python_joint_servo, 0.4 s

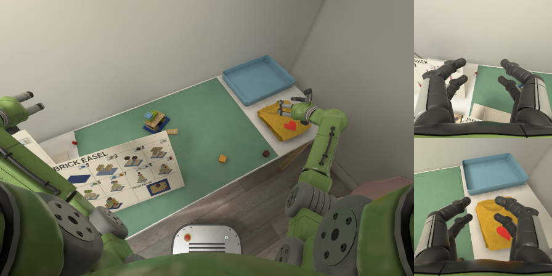R joints 30 -13 64 42 62 -67 50, 646 -358 221, 79 21 -57, 26 -97 0, 42, tips 19 -29 147, 18 29 146, -18 29 147, -18 -29 147. L joints 50 -36 86 83 42 -95 107, 443 546 448, 67 47 -57, 57 -82 0, 62, tips 18 39 147, 18 -39 147, -18 -39 147, -18 39 147. Torso joints 802. Base. Head 0 60. Camera 98 -1 870, 50 0 -87, 0 -100 0
right.servo_j([0.527, -0.221, 1.119, 0.728, 1.084, -1.166, 0.880])
right.gripper.move(0.042)
right.move_thumb(0.019, -0.029, 0.147)
right.move_index(0.018, 0.029, 0.146)
right.move_middle(-0.018, 0.029, 0.147)
right.move_ring(-0.018, -0.029, 0.147)
left.servo_j([0.881, -0.620, 1.497, 1.448, 0.731, -1.663, 1.868])
left.gripper.move(0.062)
left.move_thumb(0.018, 0.039, 0.147)
left.move_index(0.018, -0.039, 0.147)
left.move_middle(-0.018, -0.039, 0.147)
left.move_ring(-0.018, 0.039, 0.147)
torso.move(0.802)
base.move(0.000, 0.000, 0.000)
head.move(0.001, 1.047)

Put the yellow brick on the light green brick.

right.servo_j([0.528, -0.228, 1.140, 0.710, 1.087, -1.163, 0.874])
right.move_thumb(0.019, -0.030, 0.147)
right.move_index(0.018, 0.029, 0.147)
right.move_middle(-0.018, 0.029, 0.146)
left.servo_j([0.786, -0.612, 1.636, 1.507, 0.898, -1.972, 2.044])
left.move_thumb(0.018, 0.040, 0.147)
